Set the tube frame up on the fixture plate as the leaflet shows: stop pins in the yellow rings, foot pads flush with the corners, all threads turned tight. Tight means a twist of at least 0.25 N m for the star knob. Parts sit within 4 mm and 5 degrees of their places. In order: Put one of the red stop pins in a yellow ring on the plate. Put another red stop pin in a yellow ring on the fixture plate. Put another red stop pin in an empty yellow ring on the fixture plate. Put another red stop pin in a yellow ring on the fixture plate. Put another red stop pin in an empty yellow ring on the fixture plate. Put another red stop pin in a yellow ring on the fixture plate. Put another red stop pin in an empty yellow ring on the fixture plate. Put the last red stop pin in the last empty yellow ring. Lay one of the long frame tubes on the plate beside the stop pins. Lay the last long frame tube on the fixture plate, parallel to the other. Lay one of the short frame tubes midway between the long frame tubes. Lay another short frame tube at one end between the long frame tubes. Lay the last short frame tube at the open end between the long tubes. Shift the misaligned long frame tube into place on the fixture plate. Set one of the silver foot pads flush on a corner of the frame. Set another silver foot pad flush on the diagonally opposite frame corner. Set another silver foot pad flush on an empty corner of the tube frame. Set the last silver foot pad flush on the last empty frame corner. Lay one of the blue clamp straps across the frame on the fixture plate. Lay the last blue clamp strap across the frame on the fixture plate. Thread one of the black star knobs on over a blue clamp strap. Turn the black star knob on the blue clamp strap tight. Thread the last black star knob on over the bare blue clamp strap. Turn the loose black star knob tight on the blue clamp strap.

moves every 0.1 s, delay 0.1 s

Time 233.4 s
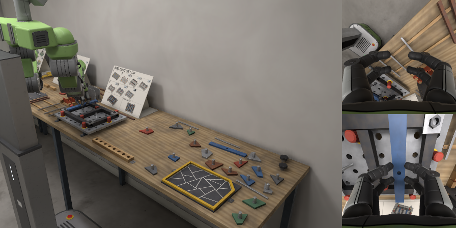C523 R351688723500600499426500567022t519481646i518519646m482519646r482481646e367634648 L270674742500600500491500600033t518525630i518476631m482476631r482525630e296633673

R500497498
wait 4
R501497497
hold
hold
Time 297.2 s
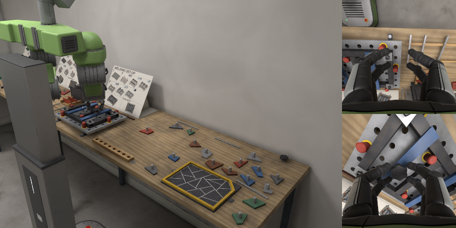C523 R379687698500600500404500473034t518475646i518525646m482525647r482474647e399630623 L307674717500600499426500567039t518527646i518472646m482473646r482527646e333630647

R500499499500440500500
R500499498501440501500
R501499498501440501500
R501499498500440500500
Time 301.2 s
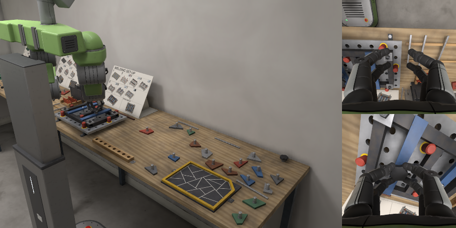C523 R379688698500600500413500550013t519485645i518515645m482515645r482484645e399631623 L307674717500600499426500567039t518527646i518472646m482473646r482527646e333630647

R500498499500560500500t500508497i500487495m500487495r500513495
R500498499500560500500t500500499i500500501m500500501r500501500
R500498499500560500500t500499500i500501500m500501500r500499500
R500498499500559500500t500499500i500502500m500502500r500499500
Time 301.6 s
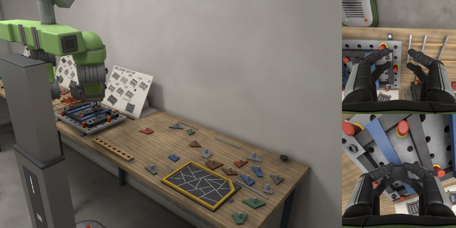C523 R379687698500600500484500599016t519483645i518515646m482516646r482482646e399632624 L307674717500600499426500567039t518527646i518472646m482473646r482527646e333630647

R500499498500543500500t500499499i500502499m500502499r500499499
R500499498500519500500t500498499i500504499m500503499r500498499
R500499498t499494500i500508500m500507500r500494500
Rt499492502i500509502r500493501
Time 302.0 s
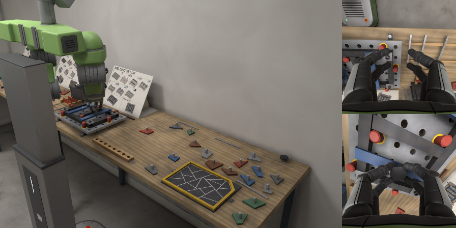C523 R379687698500600500533500594022t519481645i518519645m482519645r482480645e399632624 L307674717500600499426500567039t518527646i518472646m482473646r482527646e333630647

Rt499495502i500506502m500505501r500493501
R501500498500483500500t500498501i500502501r500497501
R501500498500460500500r500500501
R500499498500446500500r500501500
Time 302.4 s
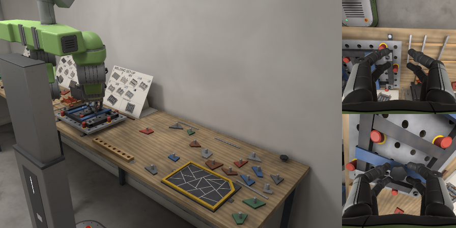C523 R379687698500600500516500599035t518475646i518526647m482525646r482473647e399631624 L307674717500600499426500567039t518527646i518472646m482473646r482527646e333630647

R500498498500442500500
R500499498500442500500
R500499498500442500500
R500499498500442500500
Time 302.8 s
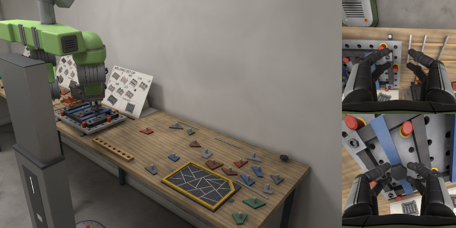C523 R379687698500600500436500577035t518475646i518525646m482525646r482475646e399631624 L307674717500600499426500567039t518527646i518472646m482473646r482527646e333630647

R500499499500441501500
R500499499500442501500
R501499498501442500500
R501499498501442500500
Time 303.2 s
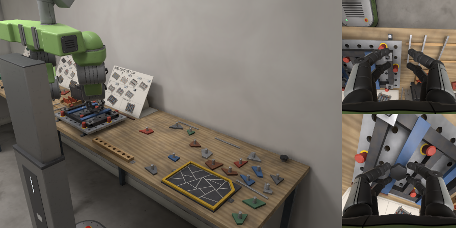C523 R379687698499600500400499501035t518475646i518525646m482525646r482475646e399630623 L307674717500600499426500567039t518527646i518472646m482473646r482527646e333630647

R500499498500442500500
R500498498500442500500
R500498498500442500500
R500499498501442500500
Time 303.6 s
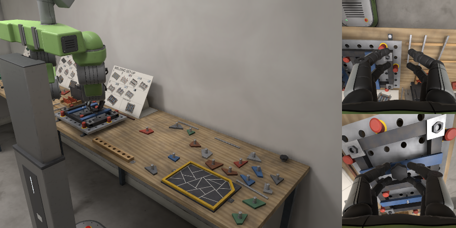C523 R379687698500600500434499425035t518475646i518525646m482525646r482475646e399628623 L307674717500600499426500567039t518527646i518472646m482473646r482527646e333630647

R500499498501442500500
R500499498500442500500
R500499499500442500500
R500499499501442500500
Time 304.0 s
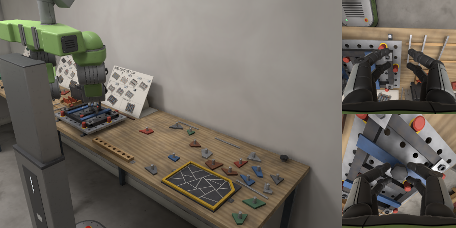C523 R379687698500600499515500401035t518475646i518525646m482525646r482475646e399626623 L307674717500600499426500567039t518527646i518472646m482473646r482527646e333630647

R501499498501442500500
R501499498500442500500
R500499498500442500500t500501500i500499500r500501500
R500499498500442500500t500506500i500494500m500494500r500506500
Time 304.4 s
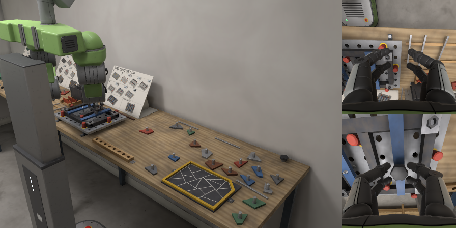C523 R379687698500600500585500447035t518475646i518525646m482525646r482475646e399624623 L307674717500600499426500567039t518527646i518472646m482473646r482527646e333630647

R500499499500443500500t500512500i500488500m500489500r500512500
R500499499501459500500m500489500r500511500
R500499498501482500500t500504499i500493498m500494499r500507498
Rt500510495i500483492m500482492r500519491
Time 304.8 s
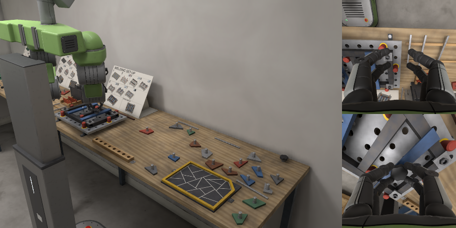C523 R379687698500600500599500513017t519484647i518517647m482519647r482481647e399622623 L307674717500600499426500567039t518527646i518472646m482473646r482527646e333630647

R501499499500501500500t500517491i500474486m500473486r500528485
R500499499500518501500t500511495i500483493m500482492r500518492
R500498499500540500500i500486494
R500498499500554500500t499511495i500482492m500481492r500520491
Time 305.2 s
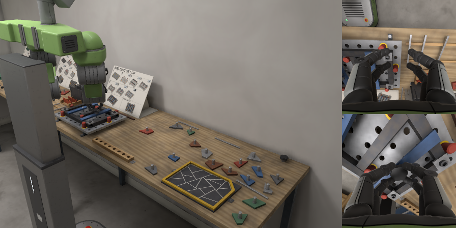C523 R379687698500600500600500496013t520485645i518515645m482516645r482484646e399623623 L307674717500600499426500567039t518527646i518472646m482473646r482527646e333630647

R500498499500558500500t499513494i500479490m500478490r500523489
R500498499500558500500t499516492i500476487m500474487r500526487
R500498499501558500500
R500498499501558500500i500475487r500527487
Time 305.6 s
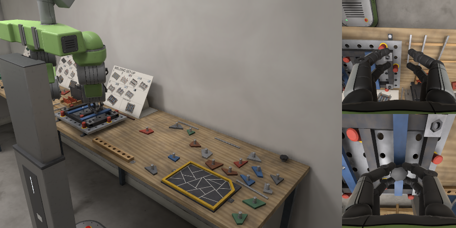C523 R379687698500600499562500422012t519486645i518514645m482516645r482484645e399626623 L307674717500600499426500567039t518527646i518472646m482473646r482527646e333630647

R499498499500558500500t499516492m500473486r500527486
R499498499500558500500i500474487r500528486
R499498499500559500500i500474486m500472486
R499497499500559500500t499517492r500528485
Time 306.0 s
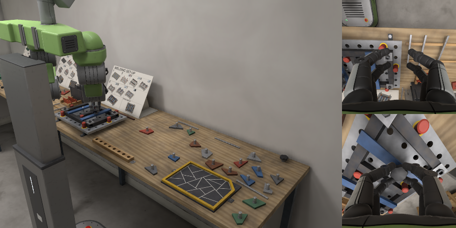C523 R379687698500600500481500402012t520486645i518514645m482516645r482484645e399628623 L307674717500600499426500567039t518527646i518472646m482473646r482527646e333630647

R500497499500558500500
R500498500500558500500
R500498500500558500500
R500497500500558499500
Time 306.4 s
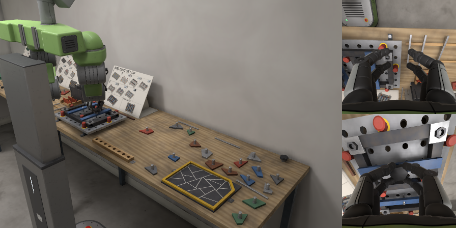C523 R379688698499600500413499451012t520486645i518514645m482516645r482484645e400630623 L307674717500600499426500567039t518527646i518472646m482473646r482527646e333630647

R500497500500558499500
R500498500500559500500
R500497500500558500500
R500497500500558500500
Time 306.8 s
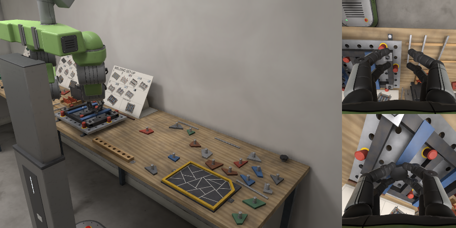C523 R379688698500600500406500534012t520486645i518514645m482516645r482484645e399631623 L307674717500600499426500567039t518527646i518472646m482473646r482527646e333630647

R500498499501558500500t499516492m500473486r500527486
R501497499501558500500t499512494i500479490m500478490r500523489
R501498499500559500500t499501499i500493497m500492497r500509497
R501498499500559500500t499491502i500508502m500506501r500494501
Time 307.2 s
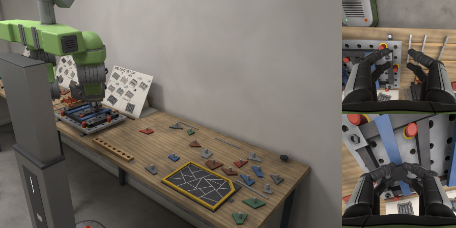C523 R379688698500600500465500594012t520486645i518514645m482516645r482484645e399632623 L307674717500600499426500567039t518527646i518472646m482473646r482527646e333630647

R501498499500558500500t499489502i500512502m500510501r500491501
R500498498500541500500t499489502i500513502m500510501r500491501
R500499498500518500500m500506501r500492501
R500500498t499498500i500503500r500497500
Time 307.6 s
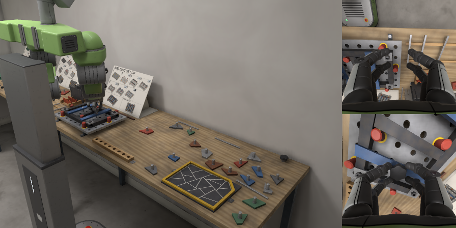C523 R379687698500600500533500595035t519474647i518525647m482525646r482475646e399632624 L307674717500600499426500567039t518527646i518472646m482473646r482527646e333630647

Rt500501500i500499500r500501500
R500499498500499500500m500499500r500502500
R500499498500483500500i500499500m500499500
R500499498500461500500
